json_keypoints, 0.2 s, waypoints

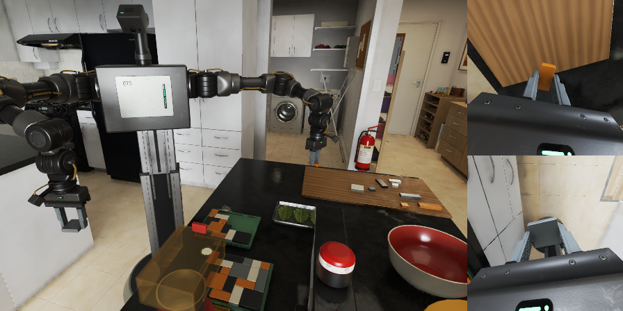R 521 -208 1012, 0 0 -100, -25 -97 0, 51. L 221 751 1013, 0 0 -100, 51 -86 0, 25. Base. Camera 1272 142 1496, -91 18 -36, 20 98 0
{"right": {"points": [521.1, -207.7, 1132.4, 529.7, -173.3, 1012.3, 512.0, -242.1, 1012.4]}, "left": {"points": [220.8, 750.6, 1132.5, 232.4, 731.6, 1012.5, 209.5, 770.1, 1012.5]}, "base": [0.0, 0.0, 0.000]}

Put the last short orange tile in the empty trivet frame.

{"right": {"points": [521.0, -207.2, 1132.5, 529.1, -174.8, 1012.5, 513.1, -239.7, 1012.5]}, "left": {"points": [248.9, 710.3, 1132.7, 259.9, 693.4, 1012.7, 238.5, 728.4, 1012.8]}, "base": [0.1, 0.0, 0.000]}
